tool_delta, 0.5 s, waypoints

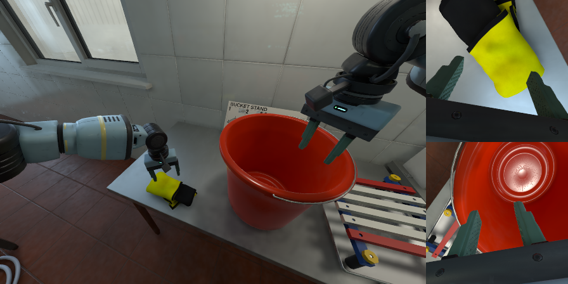R 226 212 226, 0 100 2, -57 -1 82, 45. L -196 493 371, 0 100 0, -95 0 -32, 84. Base. Head 0 40. Camera 616, 0 64 77, 100 0 0

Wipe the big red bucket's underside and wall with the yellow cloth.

R539530513490489547522 L498506587501500500500 B500500500
